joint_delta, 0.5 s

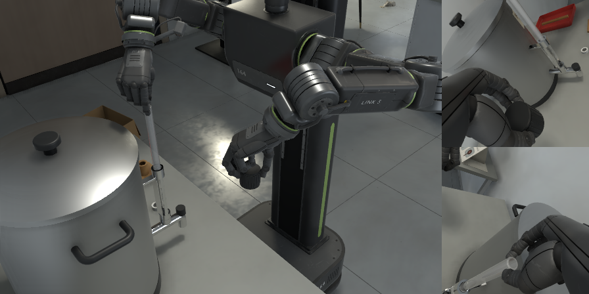R joints 117 3 -90 64 100 -68 23, 560 119 406, 0 0 -100, 75 66 0, 3, tips 11 29 104, 16 50 105, 5 38 53, -8 36 47, -18 35 43. L joints 135 71 -119 91 123 -71 -31, 502 352 343, 0 0 -100, -66 75 0, 31, tips 12 -16 104, 20 -60 105, 5 -60 104, -9 -36 47, -18 -35 43. Torso joints 687. Base. Camera 957 815 875, -52 -62 -59, -74 67 -4

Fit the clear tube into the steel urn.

R448533443603442582569497t506525489i502474487m500499501r500500500l500500500 L499498500497501500499485t502484497i499508498m500506498r500500500l500500500
